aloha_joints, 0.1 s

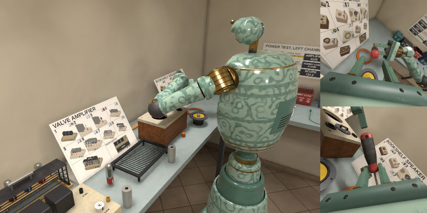R joints 9 19 -11 112 -122 51 -116, 503 -104 183, 62 77 -16, 53 -27 80, 26. L joints 57 42 -62 124 70 -53 -134, 454 9 249, 39 -78 -50, -76 -58 31, 50. Torso joints 357. Base. Camera -531 1053 735, 71 -58 -40, -63 -78 0
[0.987, 0.726, -1.076, 2.164, 1.217, -0.928, -2.333, 0.46, 0.164, 0.334, -0.190, 1.952, -2.124, 0.892, -2.017, 0.24, 0.357, 0.000, 0.000, 0.000]

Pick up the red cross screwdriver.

[0.989, 0.654, -1.100, 2.099, 1.194, -0.926, -2.342, 0.46, 0.164, 0.335, -0.190, 1.951, -2.123, 0.892, -2.017, 0.00, 0.357, 0.000, 0.000, 0.000]
